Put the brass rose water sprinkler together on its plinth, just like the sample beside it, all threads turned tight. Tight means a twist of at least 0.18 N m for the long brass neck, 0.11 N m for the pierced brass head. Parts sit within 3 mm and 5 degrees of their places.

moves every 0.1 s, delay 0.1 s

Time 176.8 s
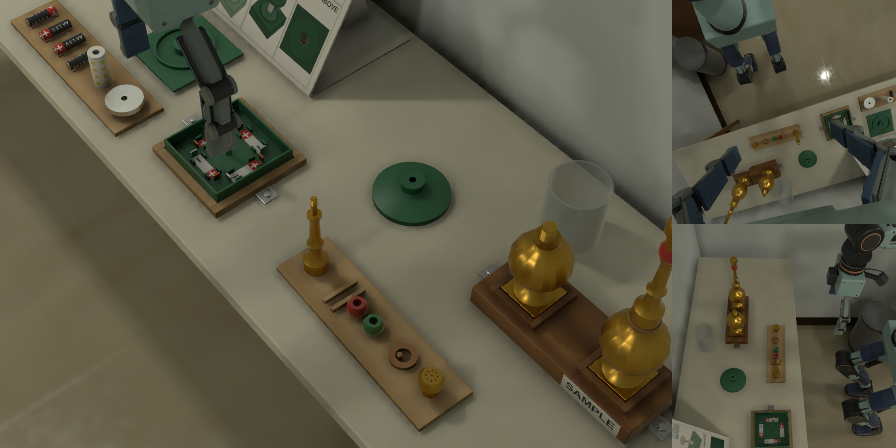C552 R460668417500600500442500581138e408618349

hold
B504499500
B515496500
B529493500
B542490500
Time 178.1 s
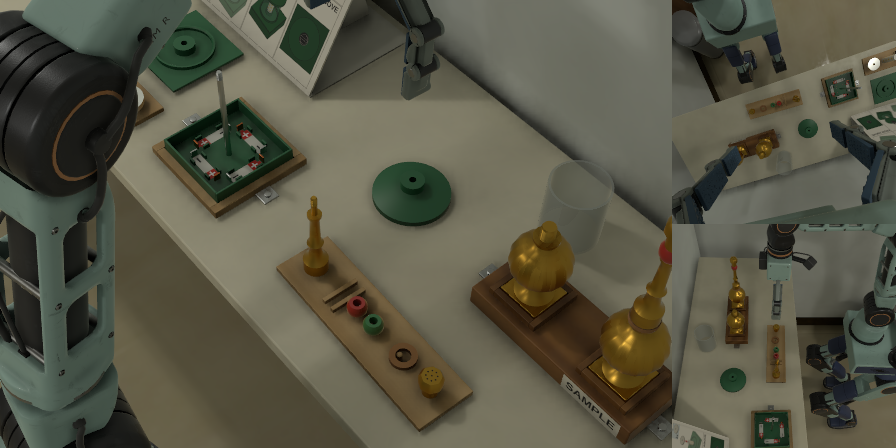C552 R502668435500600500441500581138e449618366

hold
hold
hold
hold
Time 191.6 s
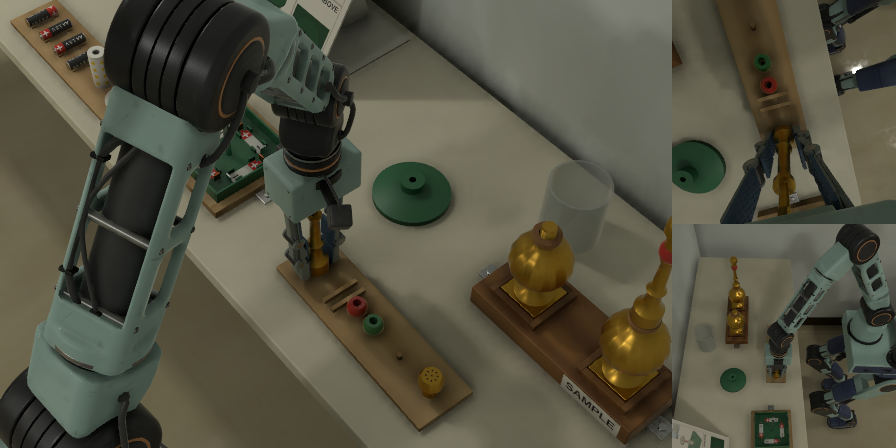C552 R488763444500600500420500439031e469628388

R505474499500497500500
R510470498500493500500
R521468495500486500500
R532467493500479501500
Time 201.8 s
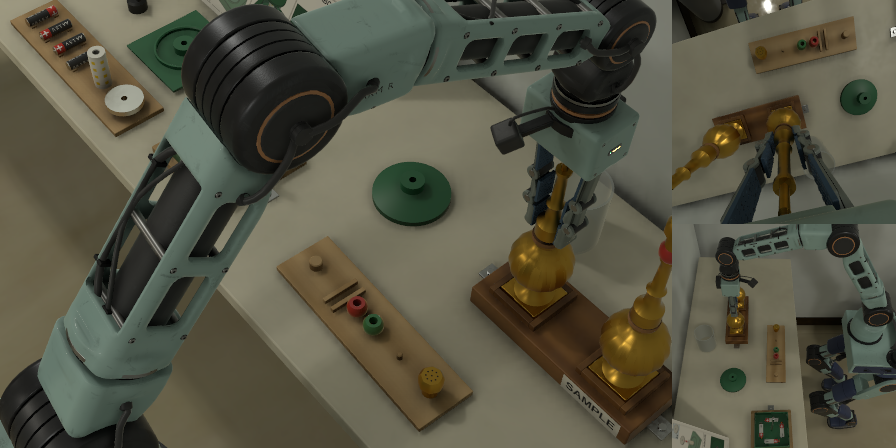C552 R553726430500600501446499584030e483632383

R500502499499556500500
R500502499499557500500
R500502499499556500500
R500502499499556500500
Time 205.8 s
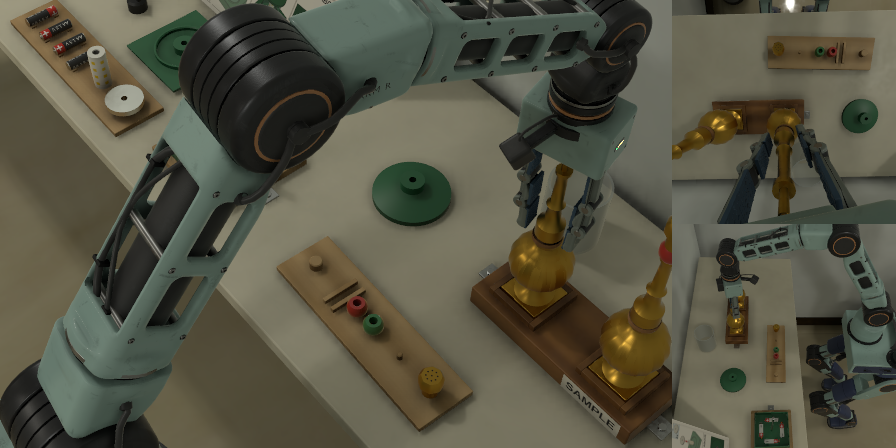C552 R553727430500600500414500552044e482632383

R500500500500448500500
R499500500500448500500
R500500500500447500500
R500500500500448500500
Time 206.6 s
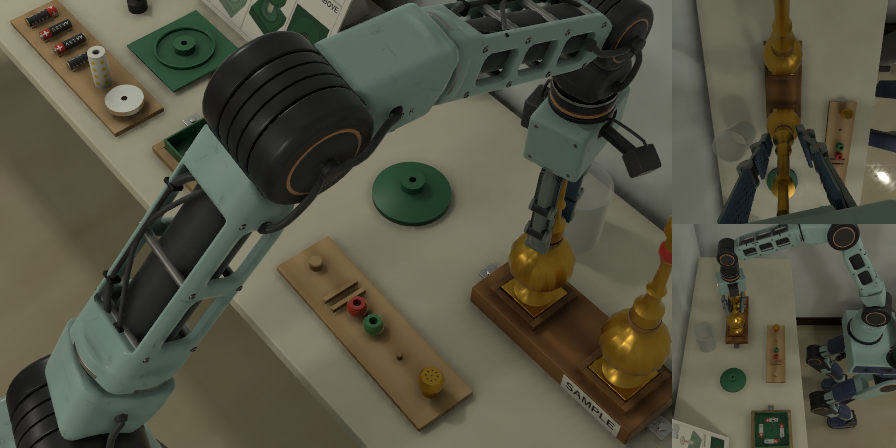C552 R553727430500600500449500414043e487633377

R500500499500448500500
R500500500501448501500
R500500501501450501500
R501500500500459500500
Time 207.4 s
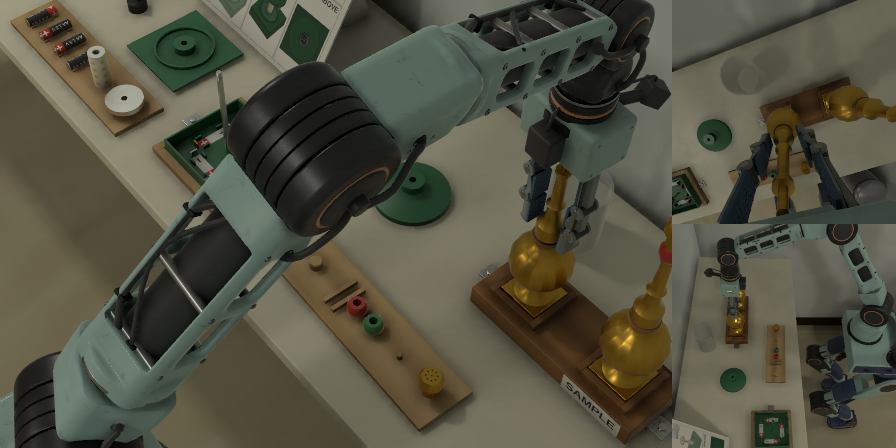C552 R553727430500600500558500419044e491634371

R500500500500501500460
R500500500500500500460
R500500500500500500460
R500500500500500500466
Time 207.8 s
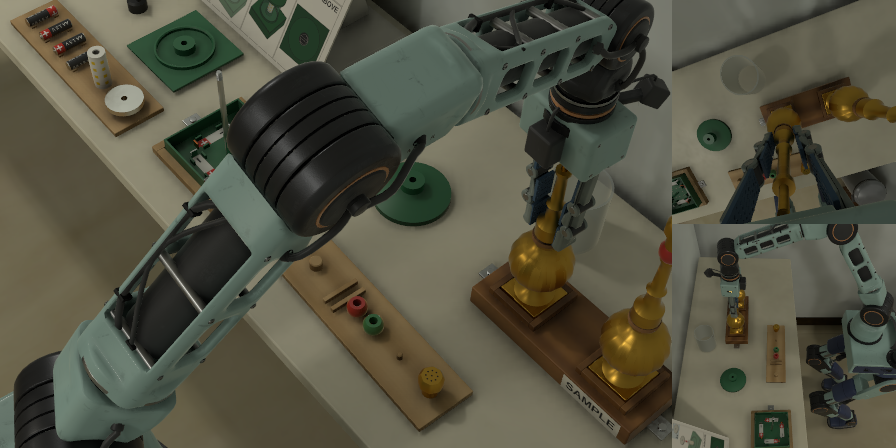C552 R553727430500600500558500419031e491634371

hold
hold
hold
hold
R500500500500523500500
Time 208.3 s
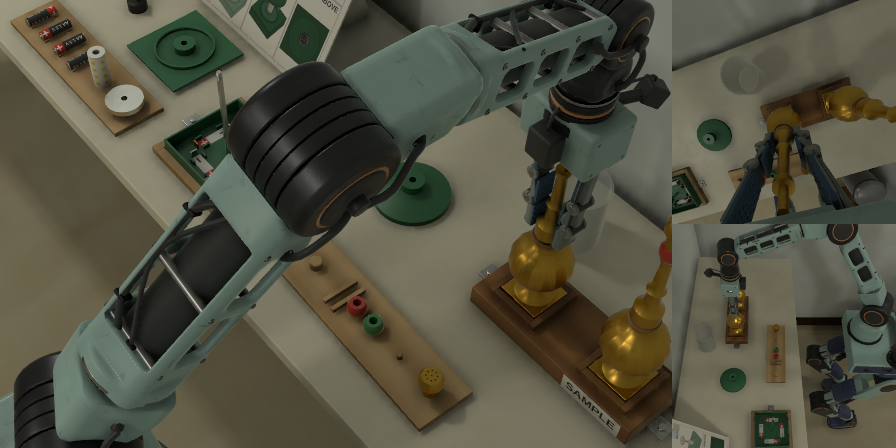C552 R553727430500600500558500419031e491634371

R500500500500547500500
R500500500500555500500
R500500500500555500500
R500500500500556500500
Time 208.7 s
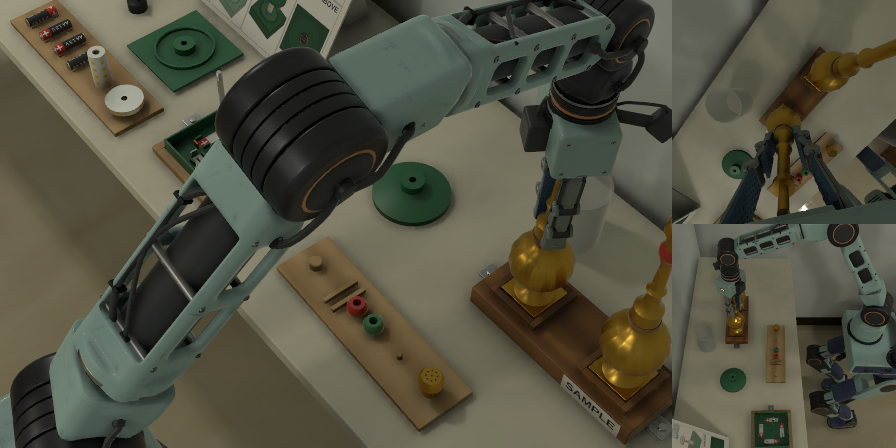C552 R553727430500600500498500400031e489633373

R500500499499556500500
R500500499499555500500
R500500499499556500500
R500500499499556500500
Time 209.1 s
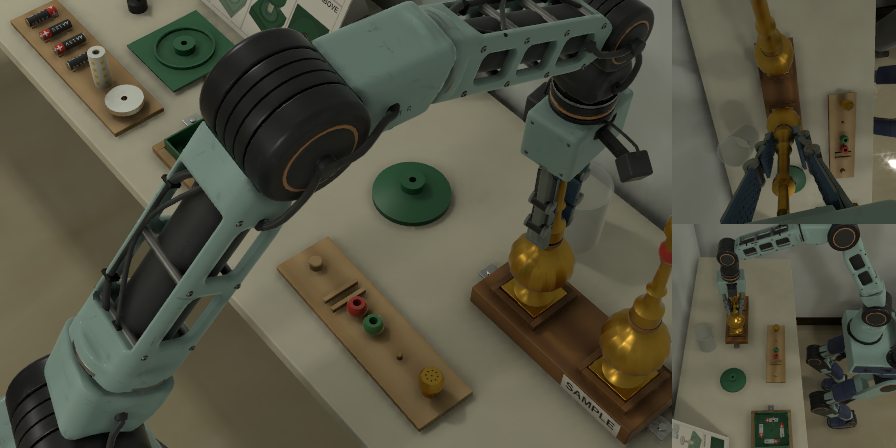C552 R553727430500600501424501435031e486633377

R500500499499555500500
R500500500500555500500
R500500500500556500500
R500500500500555500500
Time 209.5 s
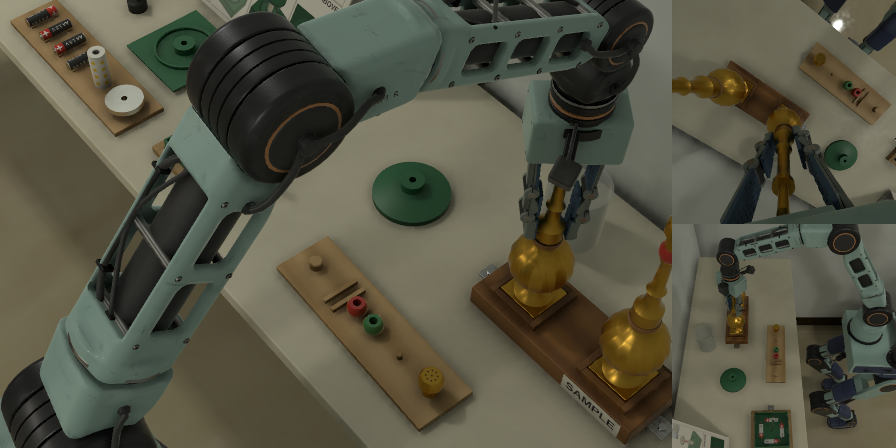C552 R553727430500600500401500513031e484632381

R500500500500555500500
R500500500500555500500
R500500500500556500500
R500500500500556500500
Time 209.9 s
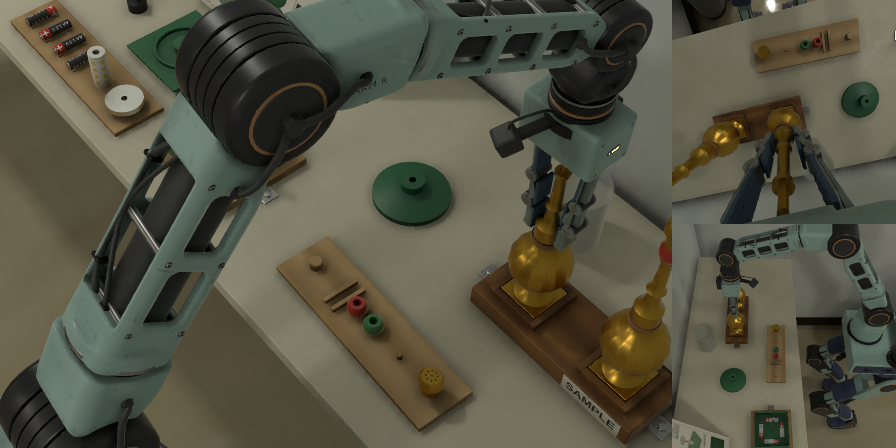C552 R553727430501600500443500582031e481632385

R499500500500556500500
R499500500500555500500
R499500500500556500500
R500500500500556500500
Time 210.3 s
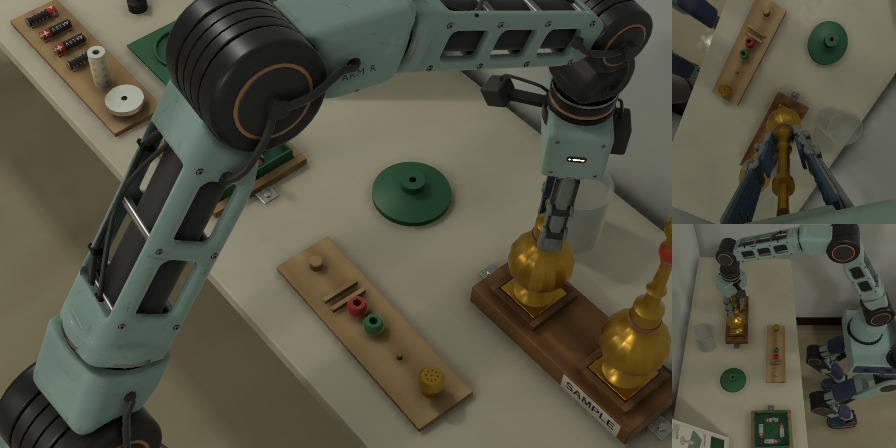C552 R553727429501600500523500597031e479632388

R500500500500555500500
R500500500500555500500
R500500500500555500500
R500500500500555500500
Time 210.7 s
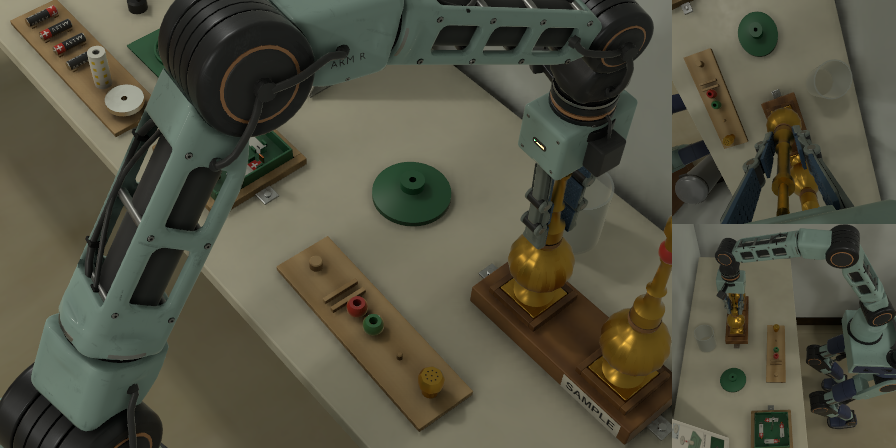C552 R553727429500600500587500549031e477633392

R500500501500556500500
R500500501500555500500
R500500500499556500500
R500500500499556500500
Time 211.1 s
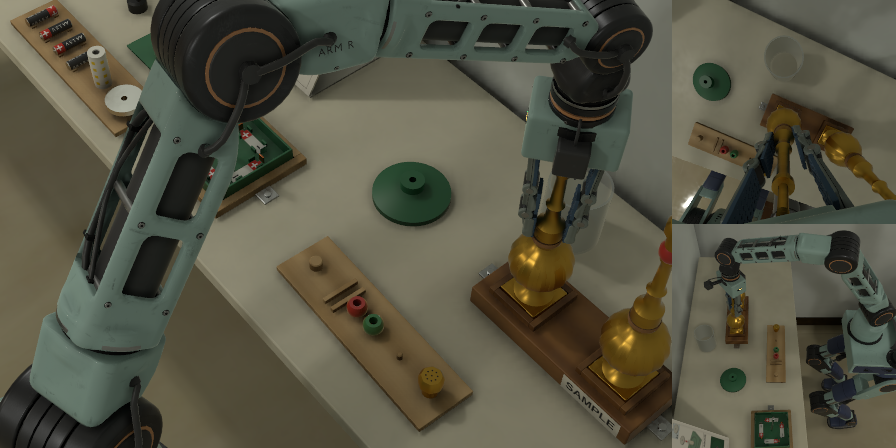C552 R553727430500600500595500468031e475634397

R500500500500553500500e493506514
R500500500500544500500
R500500500499531500512
R500500500499517500500
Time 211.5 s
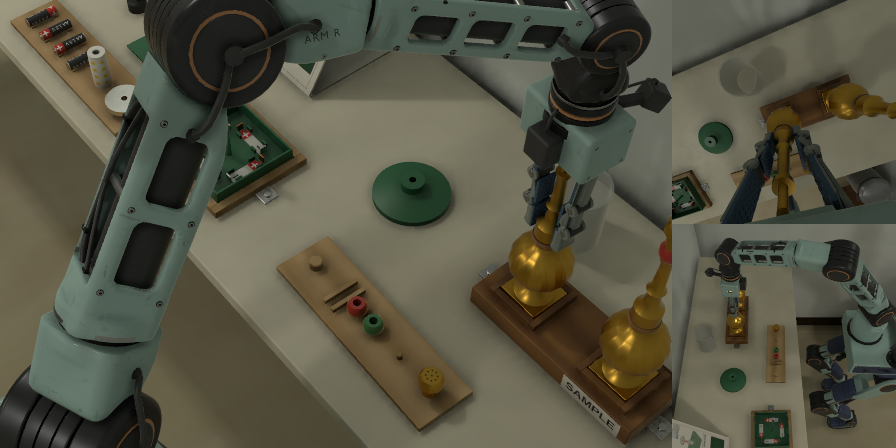C552 R553727430500600500551500414031e472637402

R500500499500506500500
hold
R500500500500496500500
R500500500500477500500
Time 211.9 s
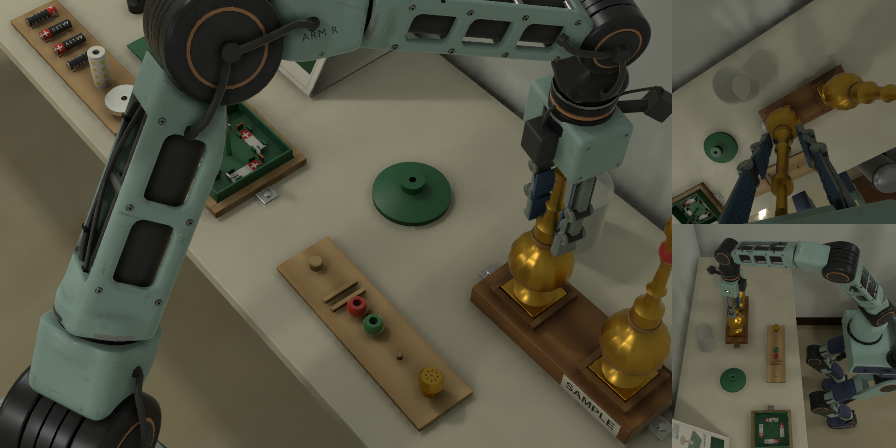C552 R553727429500600500542500409043e472637403

R500500500500457500500
R501500499500448500500
R500500500500446500500
R500500500500447500500
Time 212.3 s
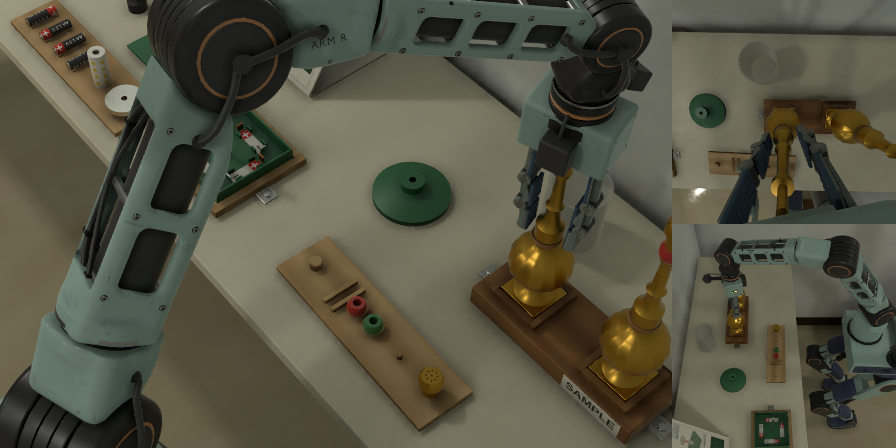C552 R553727429500600500588500452043e473636400

R500500501500446500500
R500499500501446500500
R500500500501447500500
R500500500500446500500
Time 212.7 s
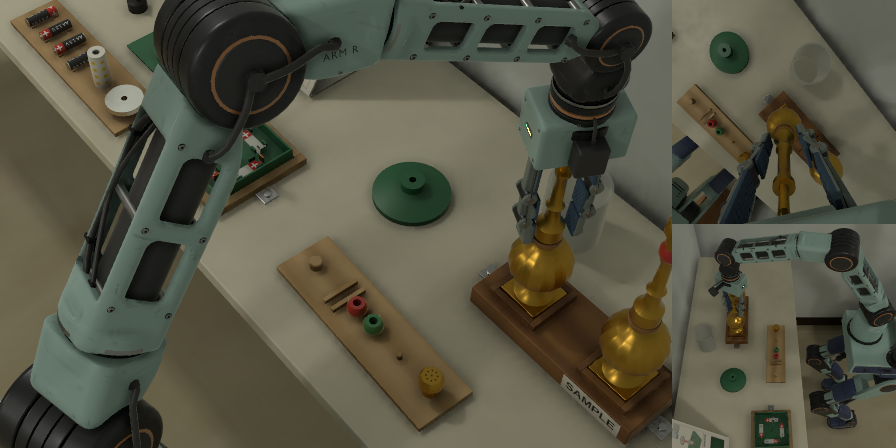C552 R553727429500600500595500530043e476634395

R500500500500446500500
R500500500500446500500
R500500500500447500500
R500500500500447500500
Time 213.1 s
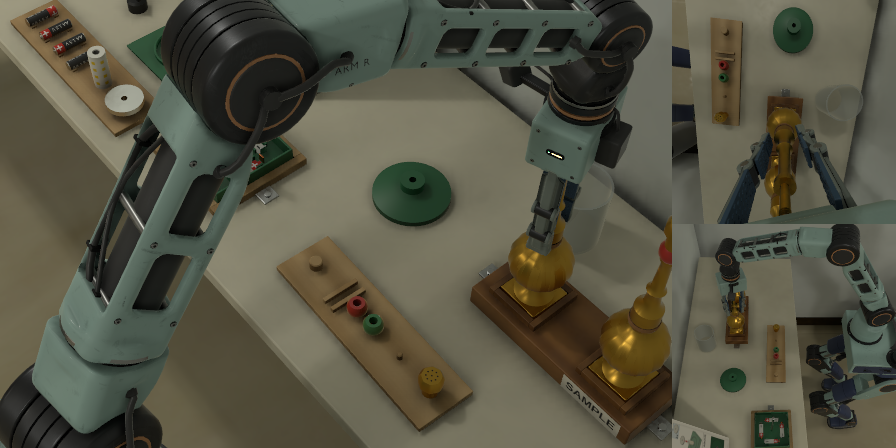C552 R553727430500600500544500590043e478633391

R500500500500447500500
R500500500500446500500
R500500500500447500500
R500500500500446500500
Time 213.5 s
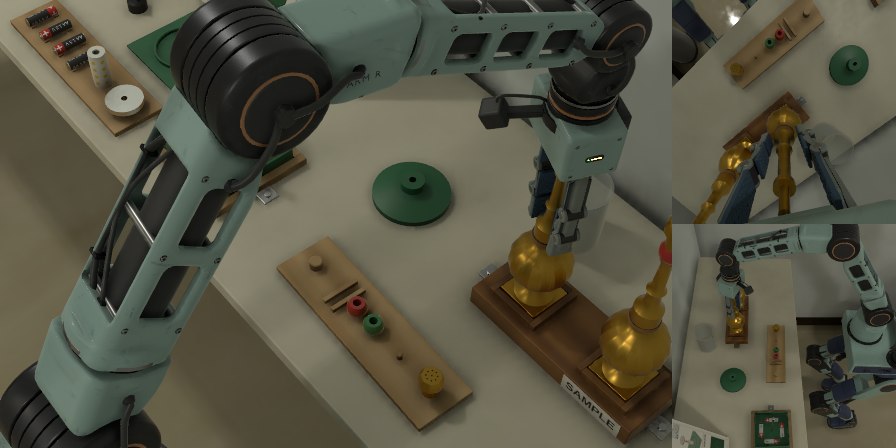C552 R553727430501600500465500594043e480632387

R500500500500446500500
R500500500500446500500
R500500500500447500500
R500500500500446500500
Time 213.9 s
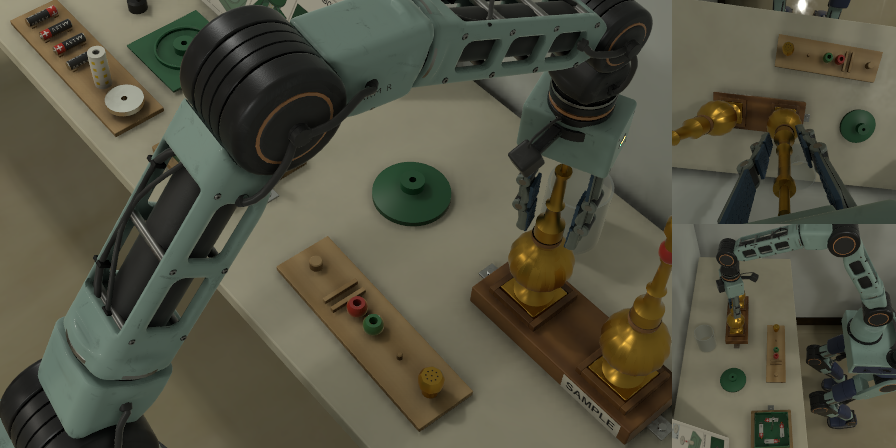C552 R553727430501600500408500539043e482632383

R500500500500446500500
R500500500500446500500
R500500500500446500500
R500500500500447500500
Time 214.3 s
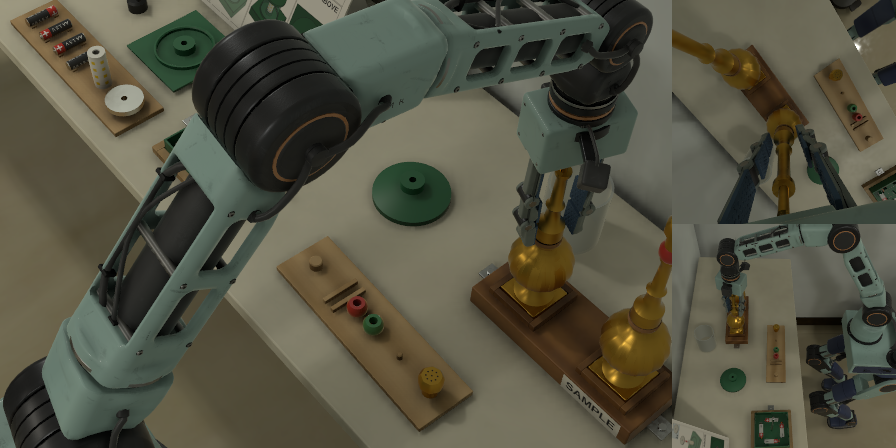C552 R553727430500600500408501460043e485632379

R500500500500447500500
R500500500500446500500
R500500500500446500500
R500500500500447500500
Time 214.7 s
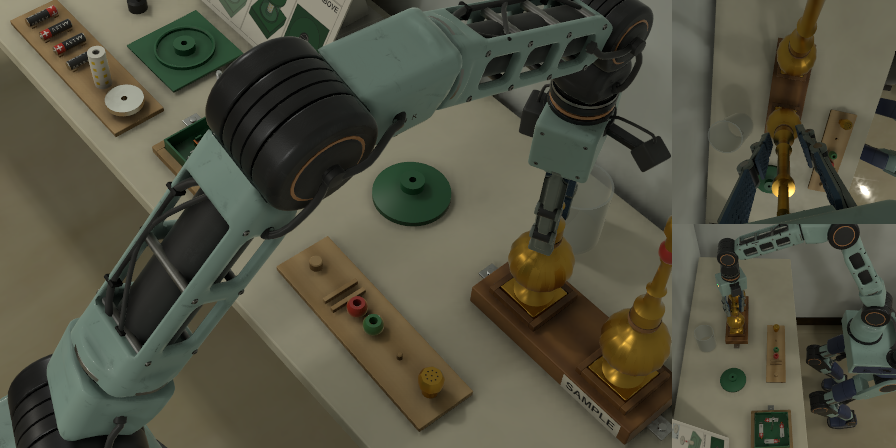C552 R553727430500600500466500406043e487633376

R500500500500449500500
R500500500500458500500
R500500500500469500500
R500501500500483500500
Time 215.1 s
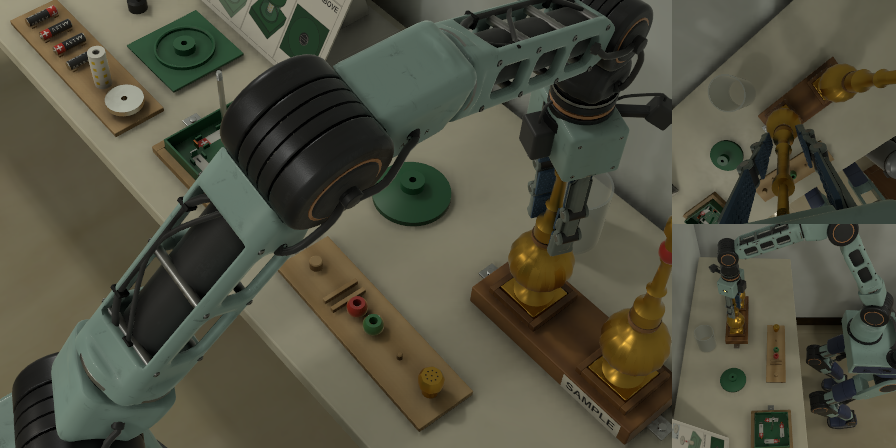C552 R553727430500600500533500406043e490634372

hold
R499500500
R499500500500501500460
R500500500500500500460
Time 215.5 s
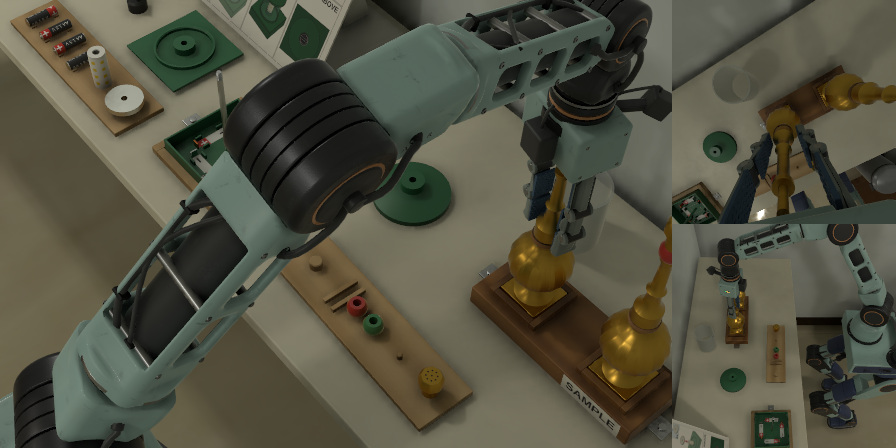C552 R553727429500600500542500409043e491634371

R501500500500500500460
hold
R500500500
hold
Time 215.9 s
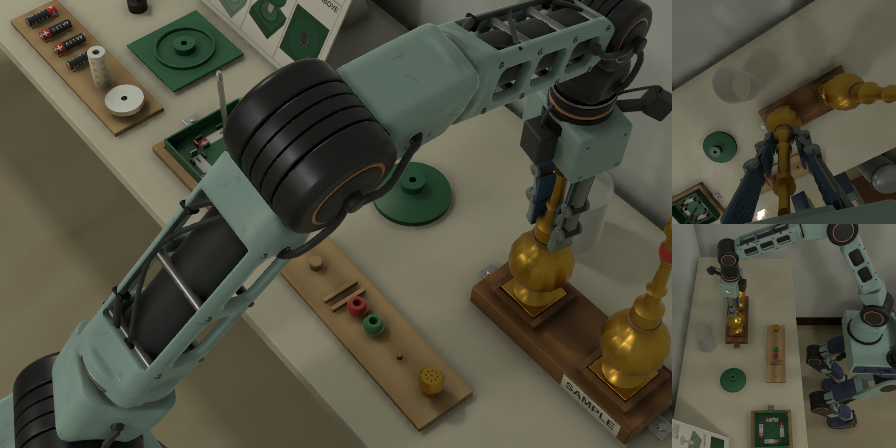C552 R553727430500600500542500409031e491634371

hold
hold
R500500500500522500500
R500500500500544500500
R500500500500552500500
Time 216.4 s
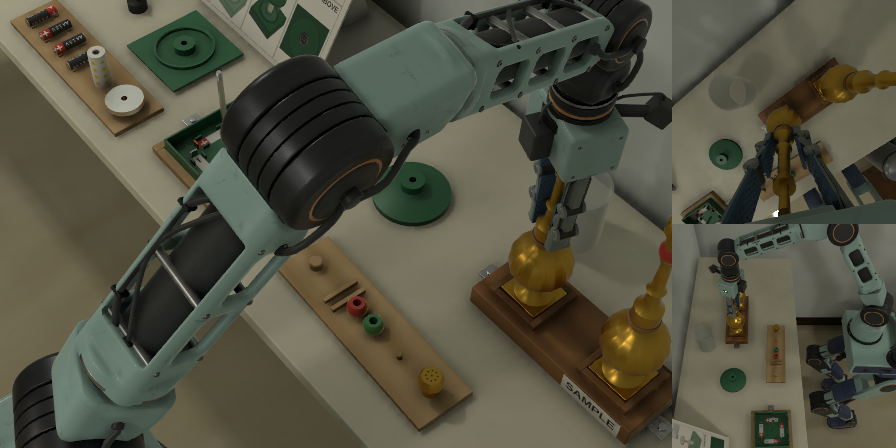C552 R553727430500600500521500402031e490634372

R500500500500552500500
R500500500500552500500
R500500500500553500500
R500500500500553500500
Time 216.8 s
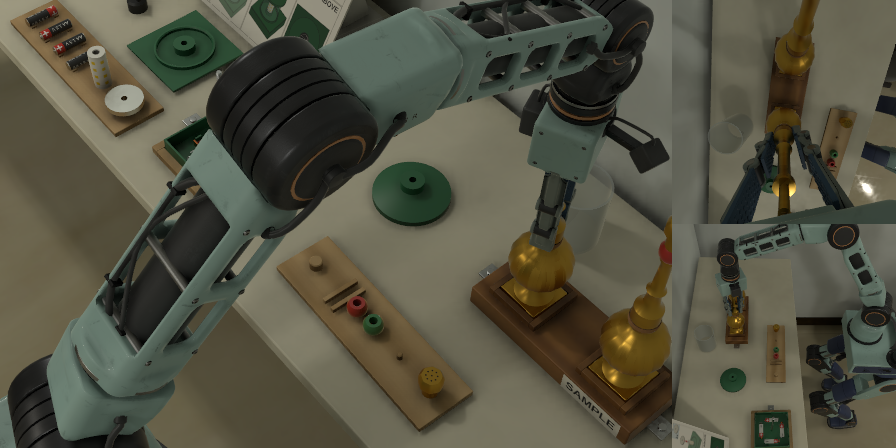C552 R553727430500600500446500416031e488633376

R500500499500553500500
R500500499499553500500
R500500499499552500500
R500500500499552500500
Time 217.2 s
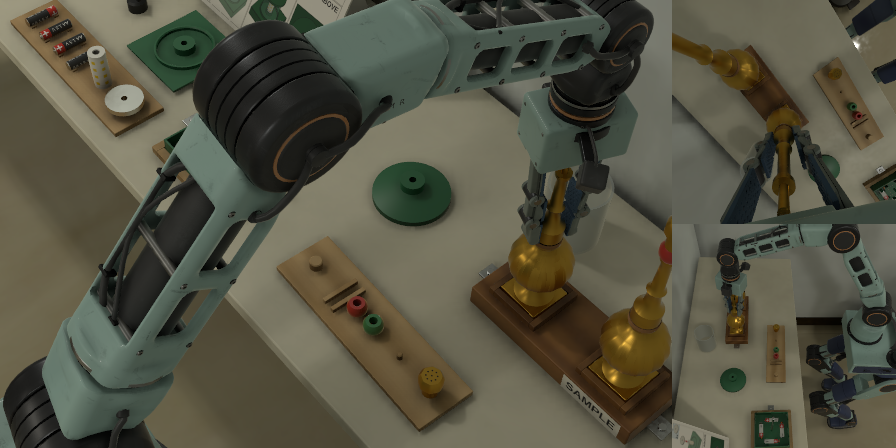C552 R553727430500600500402500481031e485632379

R500500499500553500500
R500500499500552500500
R500500499500552500500
R500500500499553500500
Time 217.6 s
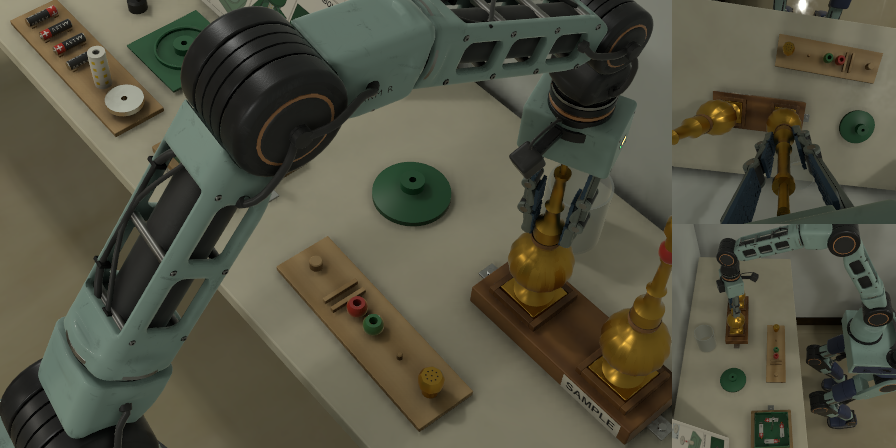C552 R553727430500600501417500556031e483632383

R500500500499552500500
R500500500500552500500
R500500500500553500500
R500500500499553500500
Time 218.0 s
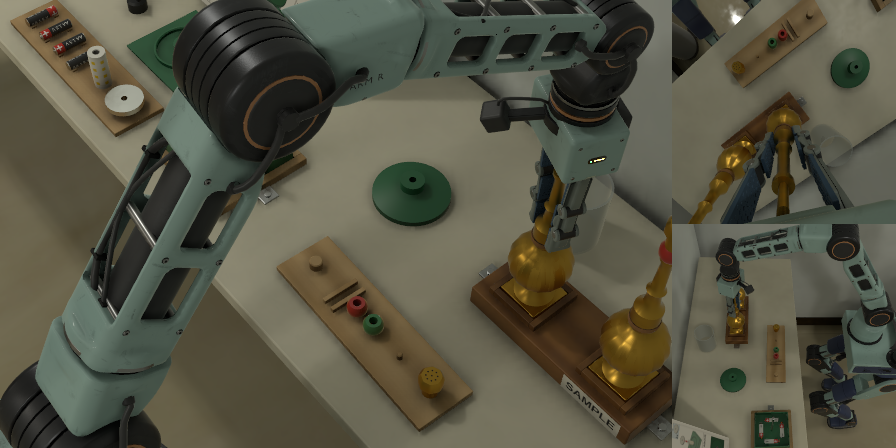C552 R553727430500600501481499598031e481632386

R500500500499553500500
R500500500499552500500
R499500500500552500500
R499500500500552500500
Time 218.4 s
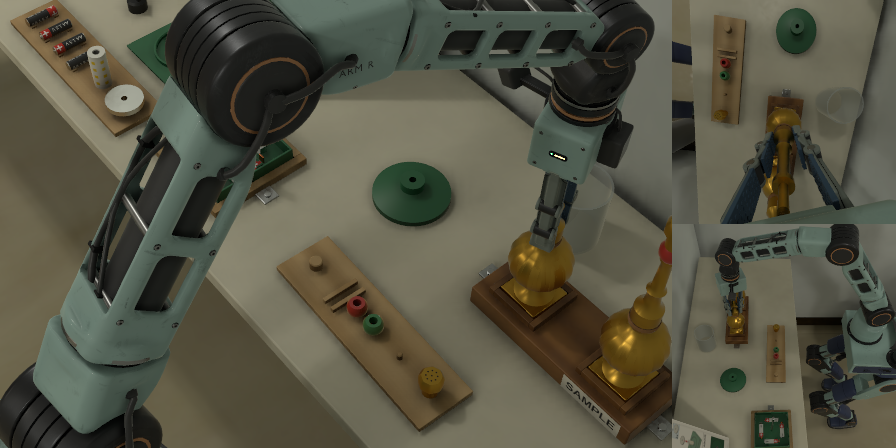C552 R553727430500600500557500582031e479633390

R499500500499553500500
R500500500499553500500e493503514
R500500500500552500500
R500500500500552500500
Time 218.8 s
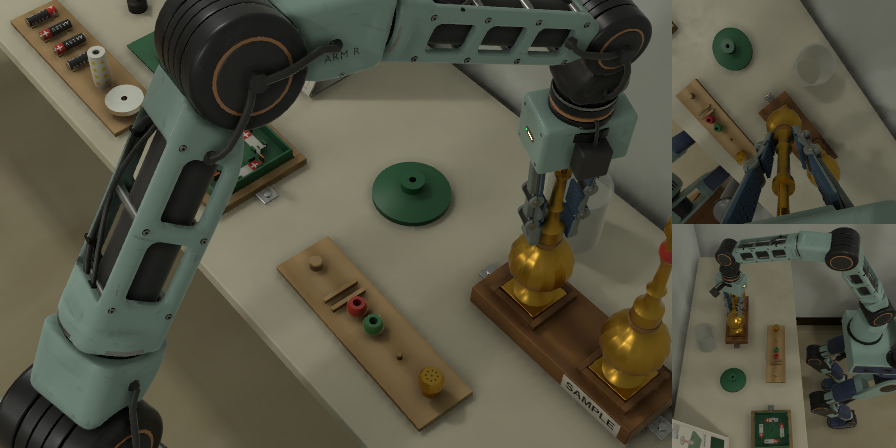C552 R553727429500600500599500517031e476634394

R500500500500552500500
R500500500499548500500
R500500500499542500500
R500499500500534500500
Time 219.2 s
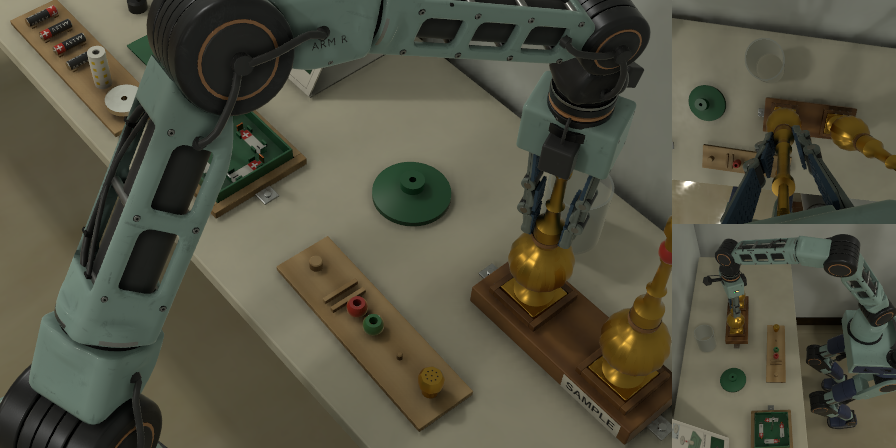C552 R553728430500600500584500446031e473635399

R500499500500527500500
R501499500500520500500
R501499500500514500500
R500499500500511500500
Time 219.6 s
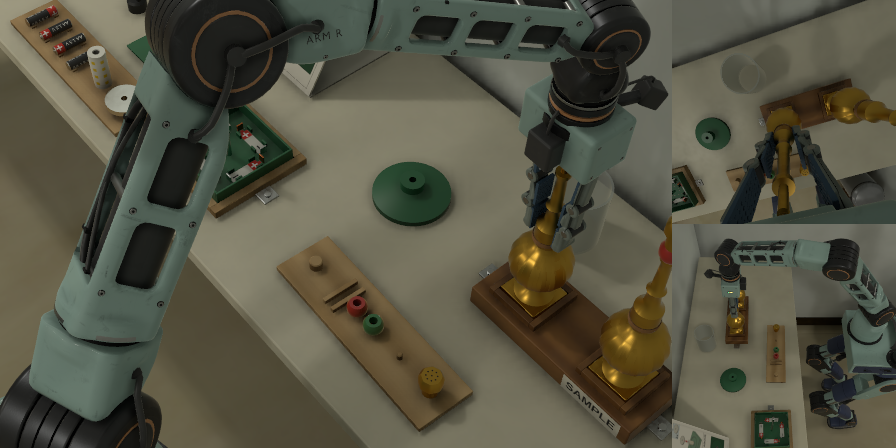C552 R553728430500600500559500419031e472636402

R500500500500509500500
R500500500500505500500
hold
hold
